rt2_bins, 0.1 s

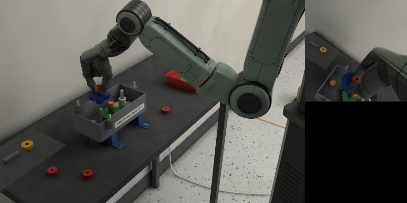R 436 306 979, -1 1 -100, 92 40 0, 5, tips 20 39 148, 21 72 150, 9 54 76, -13 52 67. Camera -471 643 1528, 74 -42 -53, -50 -87 0

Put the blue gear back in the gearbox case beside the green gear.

0 128 128 127 128 128 128 255 128 128 128 128 128 128 128 128 128 128 128 128
